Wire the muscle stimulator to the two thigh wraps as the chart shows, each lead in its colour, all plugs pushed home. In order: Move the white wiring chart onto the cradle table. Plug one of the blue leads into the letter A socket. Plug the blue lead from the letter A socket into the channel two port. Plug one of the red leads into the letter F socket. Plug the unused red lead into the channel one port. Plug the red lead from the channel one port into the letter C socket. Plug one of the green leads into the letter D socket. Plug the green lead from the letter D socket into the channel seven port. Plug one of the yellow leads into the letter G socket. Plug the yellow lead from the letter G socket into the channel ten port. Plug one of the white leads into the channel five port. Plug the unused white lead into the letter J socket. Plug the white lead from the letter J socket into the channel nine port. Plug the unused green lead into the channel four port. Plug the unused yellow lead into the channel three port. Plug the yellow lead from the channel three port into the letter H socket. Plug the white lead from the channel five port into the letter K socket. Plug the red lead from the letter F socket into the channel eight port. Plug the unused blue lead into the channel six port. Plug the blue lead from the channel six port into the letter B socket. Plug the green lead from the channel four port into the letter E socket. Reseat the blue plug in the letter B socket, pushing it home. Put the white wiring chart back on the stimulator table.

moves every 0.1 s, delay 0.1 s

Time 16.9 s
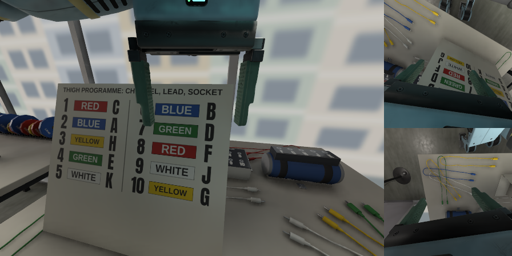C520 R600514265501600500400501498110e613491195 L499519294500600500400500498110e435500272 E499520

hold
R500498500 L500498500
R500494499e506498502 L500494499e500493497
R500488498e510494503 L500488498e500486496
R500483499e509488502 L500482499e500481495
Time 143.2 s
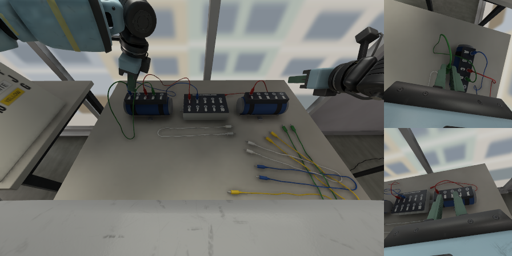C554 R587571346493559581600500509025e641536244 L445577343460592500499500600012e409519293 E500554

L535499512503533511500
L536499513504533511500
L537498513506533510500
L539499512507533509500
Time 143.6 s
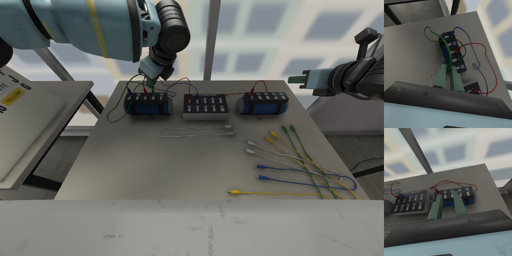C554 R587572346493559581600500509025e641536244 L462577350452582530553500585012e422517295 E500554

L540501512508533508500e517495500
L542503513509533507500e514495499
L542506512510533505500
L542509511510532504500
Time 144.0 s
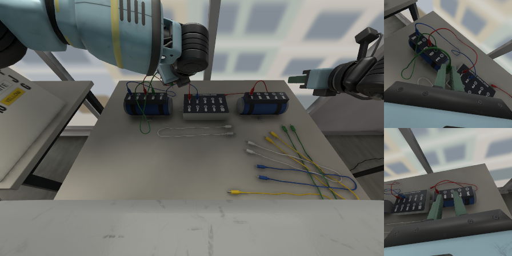C554 R587572346493559581600500509025e641536244 L480577355466571561588500548012e430515295 E500554

L542515511511532503500
L540522510511532501500
L533532507510530500500
L525541505509527499500e493527508
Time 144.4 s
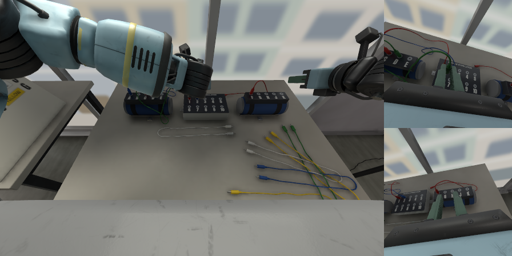C554 R587571346493559581600500509025e641536244 L498585360498559581600500502012e432519297 E500554

L516543502507521499500
L508539501504513499500
L503530500
L500518500500501499500
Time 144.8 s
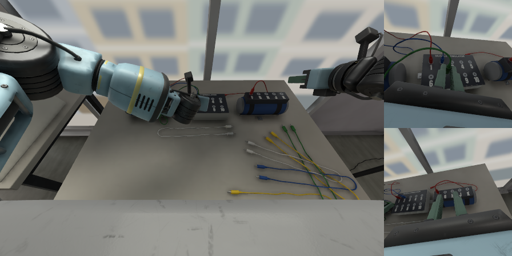C554 R587571346493559581600500509025e641536244 L505601361520551583597501476012e430531300 E500554

L499508501
hold
hold
hold
hold
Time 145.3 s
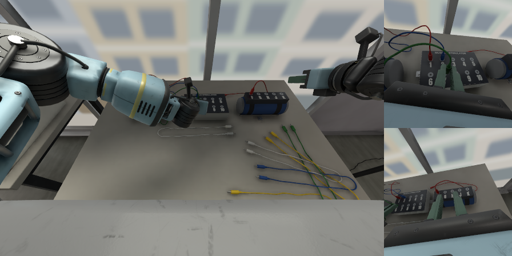C554 R587571346493559581600500509025e641536244 L505605361522551583597500475012e430535301 E500554

hold
L500502501
L500504502
L500506503501500500500
L499507504
L499507504501500499500
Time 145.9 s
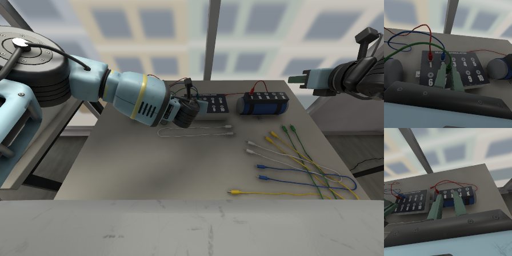C554 R587572346493559581600500509025e641536244 L505607362521551583597500475012e430537301 E500554

L500505503
L500504502
L501505501
L501505501
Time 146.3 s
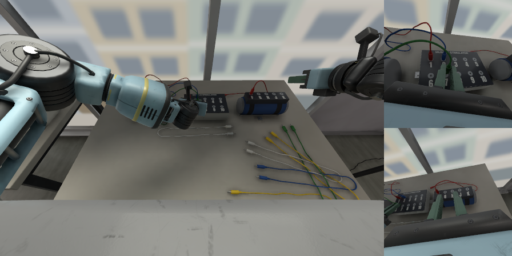C554 R587571346493559581600500509025e641536244 L504609363522550584597500475012e430539301 E500554

L501505501
L500504500
L500505499
L500507500
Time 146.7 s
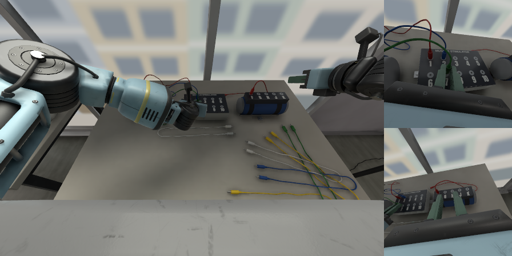C554 R587571346493559581600500509025e641536244 L505611364522550584597500475012e431541302 E500554

L500509500
L500512500
L500513500
L500516500
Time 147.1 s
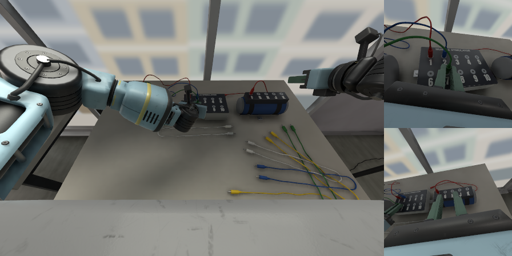C554 R587571347493559581600500509025e641536244 L504613364522549585597500475012e431543302 E500554

L500518500
L500515500
hold
hold
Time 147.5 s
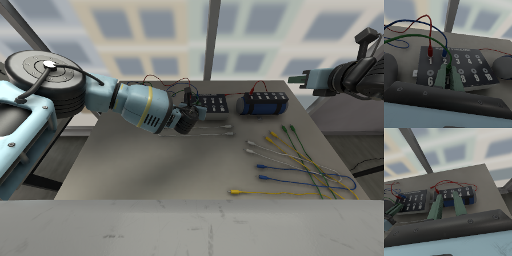C554 R587571347493558581600500509025e641536244 L505615364522547586597500475012e431545302 E500554

hold
hold
L500506500e503496500
L500499500497500501500e502491500
L500498500
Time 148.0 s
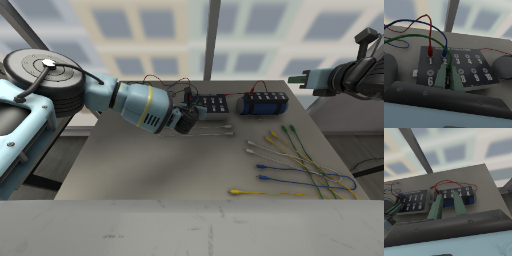C554 R587572346493559581600500509025e641536244 L505615364522548585597500475012e432544302 E500554

L500497500
hold
hold
hold
R505502495498505500504 L500497500501500499510
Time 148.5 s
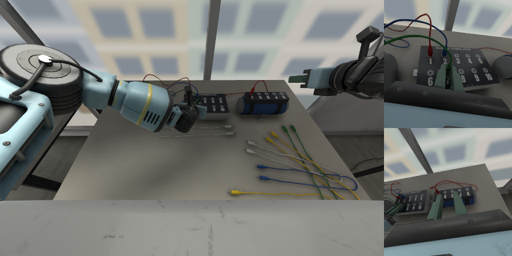C554 R587571346493559581600500509025e641536243 L504614364522549584597500475012e432542301 E500554

R511505490495511500500 L500497498
R517507484490519501500 L497494491500500500500
R521510481486526502500 L494492482499500501503
R520514481485530503500e492488517 L489477475
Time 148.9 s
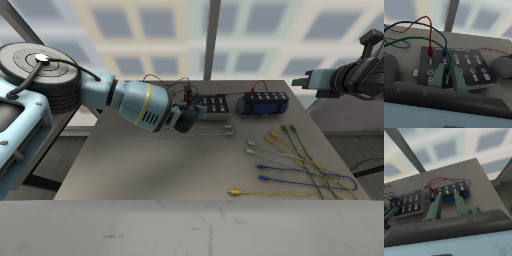C554 R591573342506565576600501492029e641536244 L504612362522549584597500475022e431541302 E500554

R519517481484532505500e490484519 L484462472499499500500
R515519483484532507500 L479449479499498500500
R511521486485532509500 L475443488499498501500
R508522488487533511500 L465446495498497501500e465455478
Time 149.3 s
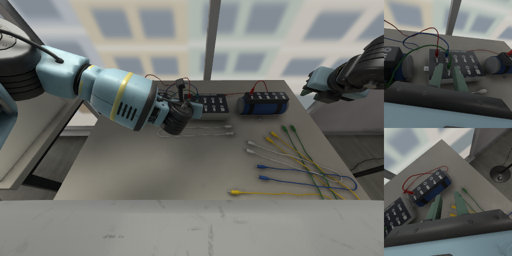C554 R599580334530581550586501448029e637530252 L498597352521550584597500476025e422528299 E500554

R505522490488532512500 L455456497497497501500e458462473
R502522492490532513500 L444468497497497500500e448481471
R500521493492532514500 L438481497498496500500e438500470
R499520494494532516500 L435489497498496500500e437516468
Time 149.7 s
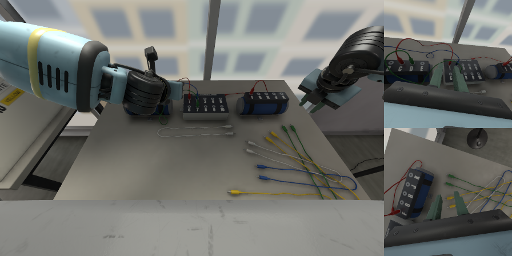C554 R601590329531593519550501414029e632530260 L478577350517553583598500480025e402514287 E500554

R499522496495531517500 L434495497498496501500e439519463
R498522497497531517500 L433497497498496501500e445523459
R497522499500532517500 L433497497498496501500e450524455
R496524500502532516500 L433498497498497500500e456528452
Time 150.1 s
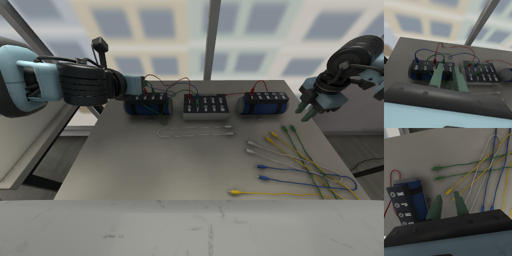C554 R601598327515599502510500400029e633534261 L453574348512555583599500485025e376521271 E500554

R497524501503531516500 L434497497498497500500e464524451
R497524501505528514500 L440497497498497500500e472522455
R498522501505523512500 L450497497e480523463
R499517501504516508500 L465498498499499501500
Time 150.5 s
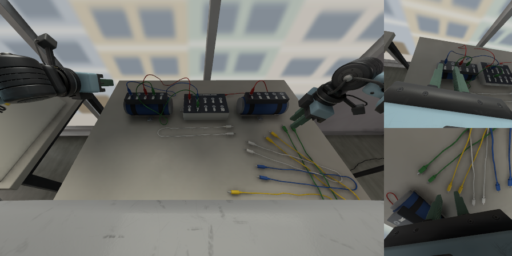C554 R599609327490599505458500409029e636540256 L421573346508558581600499490025e360532250 E500554

R500511501503510505500 L478500500
R500506501 L490499501500499500500
hold
hold
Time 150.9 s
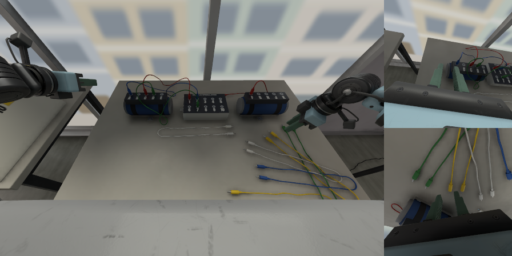C554 R599615328483598512443500418029e638542253 L410573346507559581600500491025e357537243 E500554

hold
hold
R499504500502500502500
R498510500504501505500
R496517499506501509500
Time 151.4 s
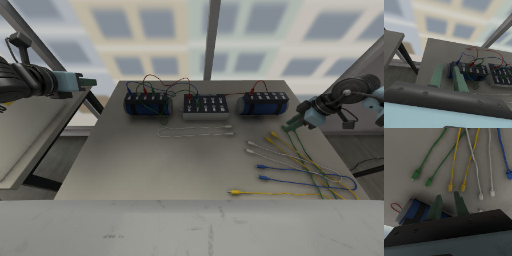C554 R599615328482598512443500418029e638543252 L410573346507559581600500492025e357537243 E500554

R493522500509500514500
R493523501510500515500
R494521502509500512500
R496518502506501507500
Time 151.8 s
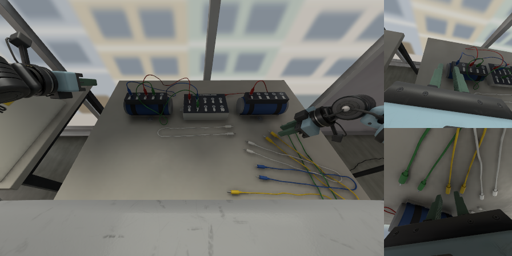C554 R596624328465590524442499418029e640548247 L410573346507559581600500492025e357537243 E500554

R497515502
R497511502
R498507501
R500503500
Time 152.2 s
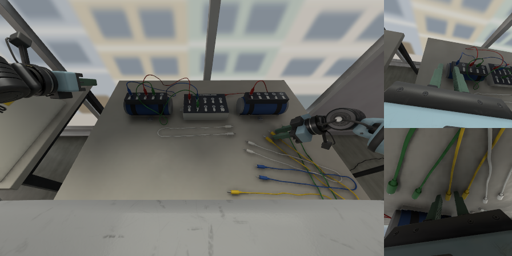C554 R595631329460587529442500419029e640550247 L410573346507559581600500492025e357537243 E500554

R501501500500500500471
hold
hold
hold
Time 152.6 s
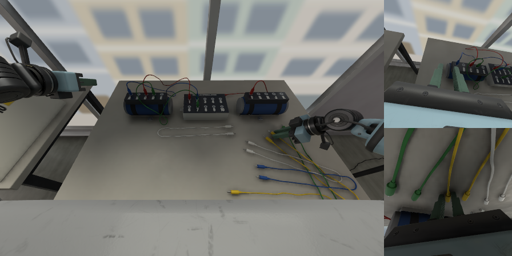C554 R595632329459587529442500419012e640550248 L410573346507559581600500492025e357537243 E500554

hold
hold
hold
hold
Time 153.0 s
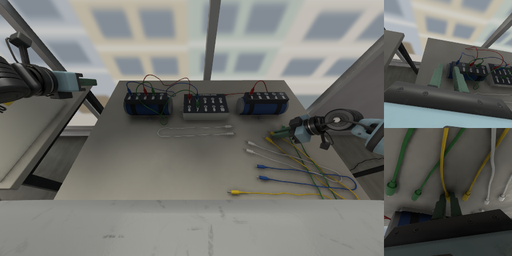C554 R595632329460587529442500419011e640550247 L411573346507559581600500492025e357537243 E500554

R501492499499500498500
R502481498497500495500
R504467497493500490500
R506455495489500485500e497479509
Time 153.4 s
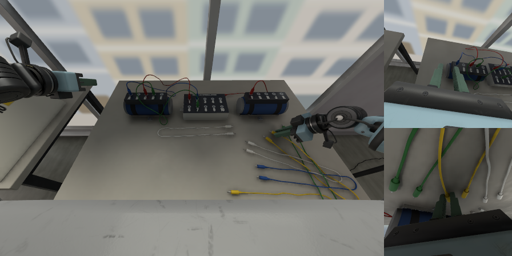C554 R595628328463589528442501419011e640549247 L410573346507559581600500492025e357537243 E500554

R507447496488496483500
R505445497488491482500
R503450500489483482500
R500455504491477482500
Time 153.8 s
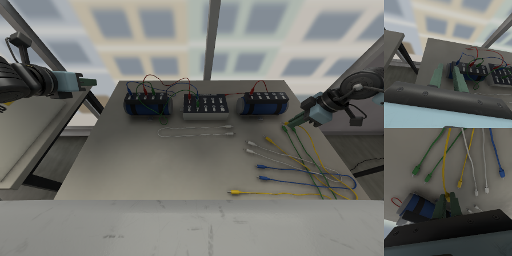C554 R598606327484598511447501415011e638540252 L410572346507559581600500492025e357537243 E500554

R498461508493474481500
R496465512495472480500
R494470515497470480500e477477526
R493474518499470481500e477478523
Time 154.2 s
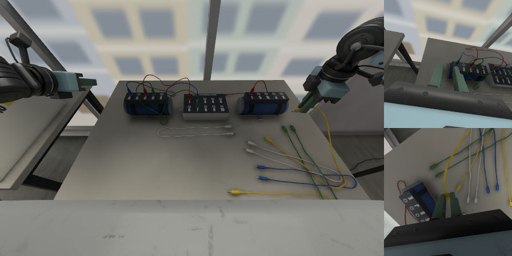C554 R597589330510599499483501401011e630531264 L410572346507559581600500492025e357537243 E500554

R491479522502470481500e479482519
R490484525504470481500e481486516
R488488528506470481500e483490514
R486490531508470482500e486492511
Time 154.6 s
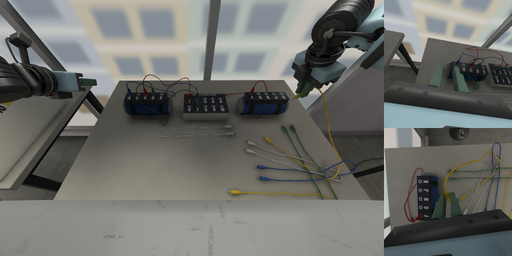C554 R594579339536593511529500404011e621522273 L410572346507559581600500492025e357537243 E500554

R484494531510470484500e490495508
R482497532512470485500e495500505
R481499533514470487500e498503503
R480503534515470488500e501507502
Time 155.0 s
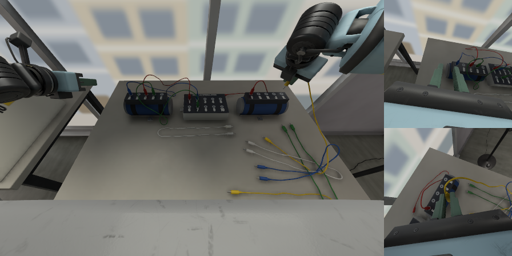C554 R587576353546578543569500427011e616521277 L411573346507559581600500492025e357537243 E500554

R480509532516470490500e505511500
R481518528515472492500
R487528517511479496500
R494533508507487498500
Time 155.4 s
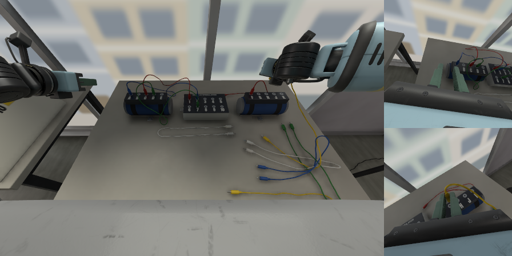C554 R578581367530558576593499464011e617525277 L411572346507559581600500492025e357537243 E500554

R498527503504494500500
R500518501e500508502
R501508500
hold
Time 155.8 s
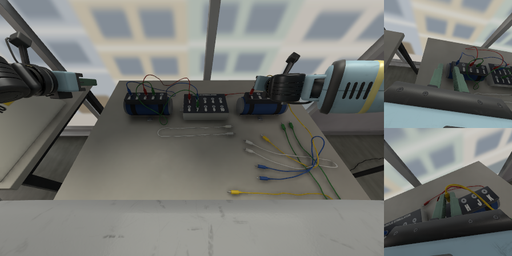C554 R576592370521552583597500476011e619532278 L410572346507559581600500492025e357537243 E500554

hold
hold
hold
hold
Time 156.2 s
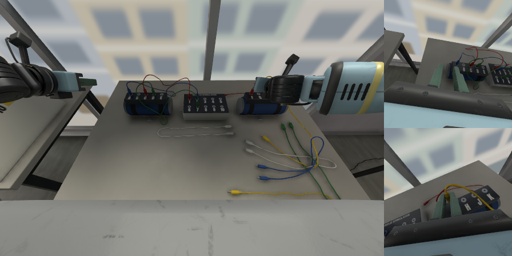C554 R576592370521552583597500476011e619532278 L410572346507559581600500492025e357537243 E500554

hold
hold
hold
R500502500
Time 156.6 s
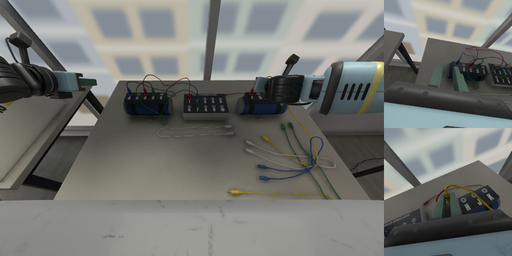C554 R576592370521552583597500475011e619532278 L410572346507559581600500492025e357537243 E500554

R501505499
R502506499
R502507499
R502506499501500499500
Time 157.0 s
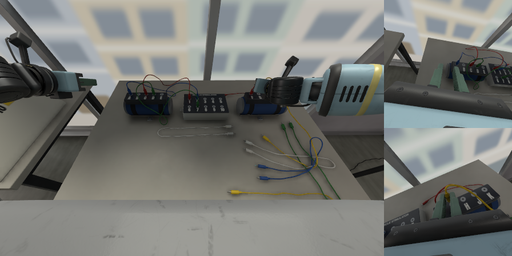C554 R577594369521552583597500475011e619533278 L411572346507559581600500492025e357537243 E500554

R501505499
R500505500
R500505501
R500505501
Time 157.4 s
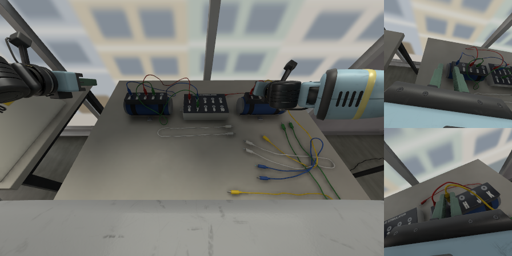C554 R577596369522551583597499475011e619535278 L410572346507559581600500492025e357537243 E500554

R500504501
R500504500
R500505500
R500508500
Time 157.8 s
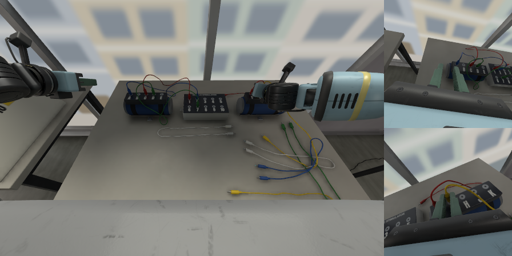C554 R577598369521551583597500475011e619536279 L410572346507559581600500492025e357537243 E500554

R500510500
R500512500e497502503
R501514500
R501517500
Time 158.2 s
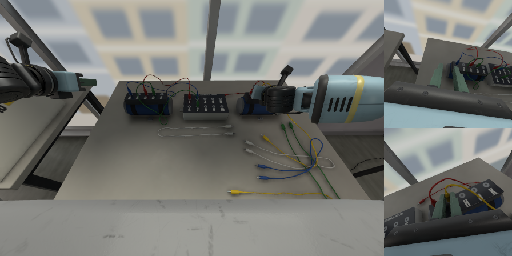C554 R577601370522550584597500475011e618538280 L411573346507559581600500492025e357537243 E500554

R500517500
R500518500
hold
hold
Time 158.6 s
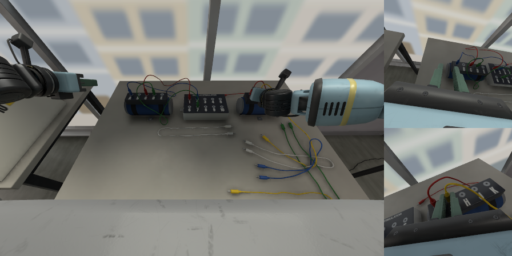C554 R578602370522548585597500475012e618539281 L411573346507559581600500492025e357537244 E500554

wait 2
R500507500496500501500
R501500500
R500498500
hold
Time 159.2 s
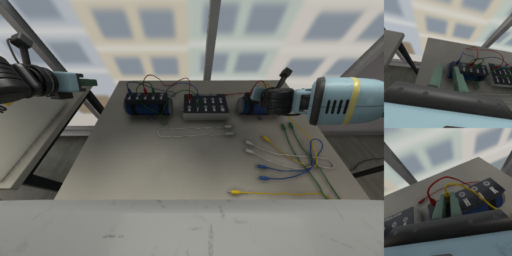C554 R577602369522550584597500475011e618538280 L411573346507559581600500492025e357537243 E500554

hold
R500498499501501500500
hold
hold
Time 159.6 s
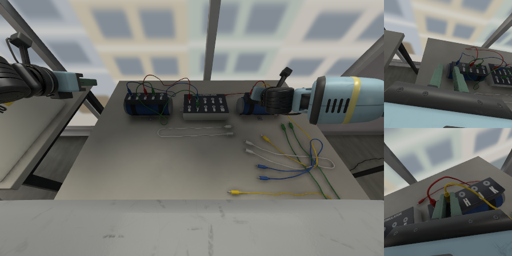C554 R577602369522551583597500474011e618538280 L410573346507559581600500492025e357537243 E500554

hold
R500498499500500500510
hold
R500500499
L500501500
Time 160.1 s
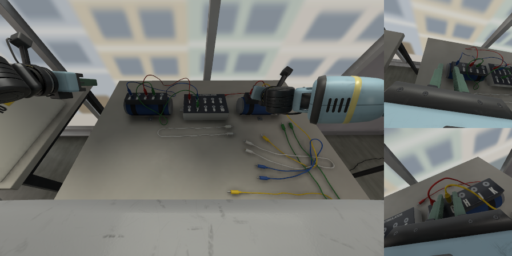C554 R577601369522550583597500474021e618538280 L410573346507559581600500492025e357537243 E500554

R499500497
R497497490
R495488481e506491493
R493477471e509485489
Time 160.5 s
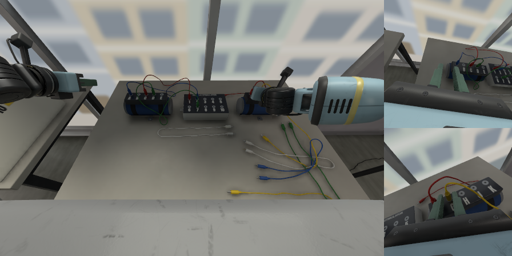C554 R577601367522550583597500474021e619538279 L410573346507559581600500492025e357537243 E500554

R492469469494501501503
R494464473485501503500
R495463479481500505500
R495467484481500505500
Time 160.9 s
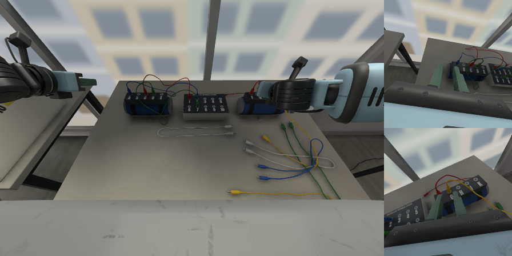C554 R574587355522559578596500473024e623529273 L410572346507559581600500492025e357537243 E500554

R496473489485500504500e498479493
R497481493491500503500e498485495
R499489496495500501500
hold
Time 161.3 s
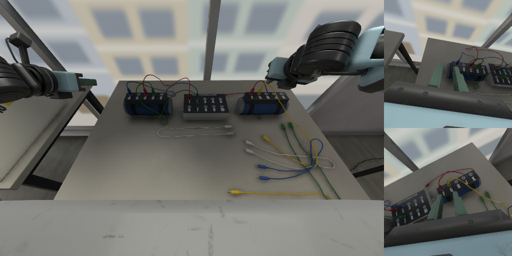C554 R572575350517576563597500474024e623520269 L410573346507559581600500492025e357537243 E500554

hold
hold
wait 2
R499501499500500501500
R497502499499499502500
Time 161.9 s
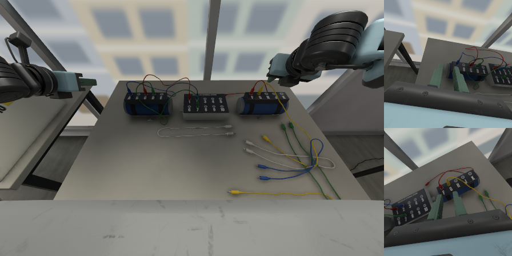C554 R572574349517577562597499474024e623519269 L410572346507559581600500492025e357537243 E500554

R495504498498499503500
R492507496497498504500
R489509494495497505500
R487510492494496507500
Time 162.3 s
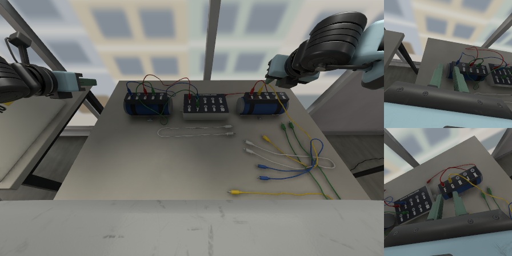C554 R570576348513579560597503476024e623520269 L410572346507559581600500492025e357537243 E500554

R484511491494495509500e502503499
R481511489493495511500e502503499
R478510488493495513500e502504499
R475510487492495514500e503505499
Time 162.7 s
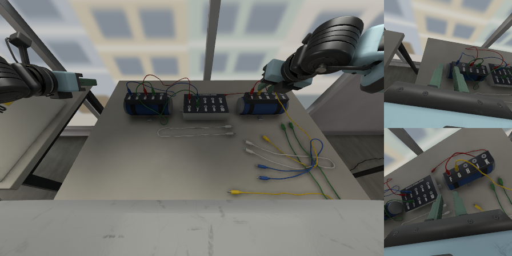C554 R563581344498585552597514481024e624522269 L410573346507559581600500492025e357537243 E500554

R473508485492494516500e503507499
R470504485492494518500e504506498
R469501485492495520500e504507498
R468497486492496521500e504509499
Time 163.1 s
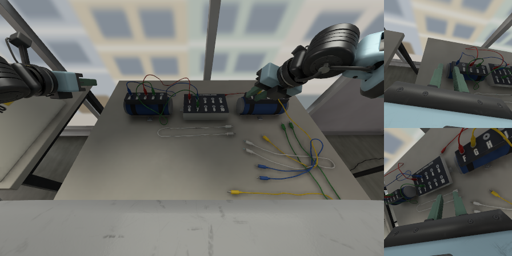C554 R551584338473587541593535486024e625524268 L410573346507559581600500492025e357537243 E500554

R468494486492497522500e504510499
R469488488493498524500e505509497
R471484491494500525500e505510497
R474478495495502526500e505508496
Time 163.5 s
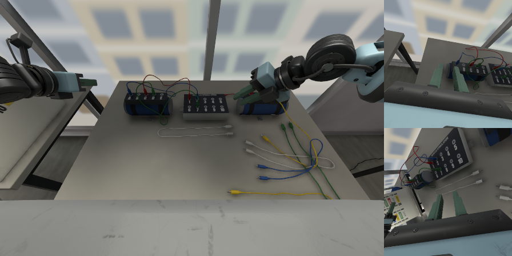C554 R537581332444577530577562484024e627528268 L410573346507559581600500492025e357537243 E500554

R478475499495504526500e505509496
R482473504495506526500e506512496
R488470509495509526500e505511496
R495471515495512526500e505510495
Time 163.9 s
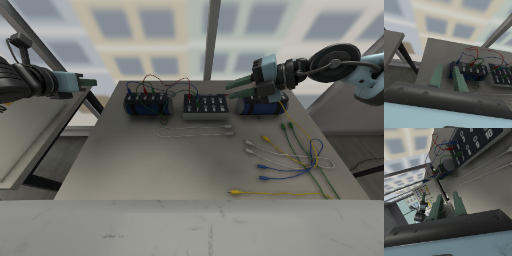C554 R527572331422556528551583476024e629532266 L410573346507559581600500492025e357537243 E500554

R502472519495514525500e505512495
R509475523495516523500e506511495
R516479527494519522500e505510495
R522485529492521520500
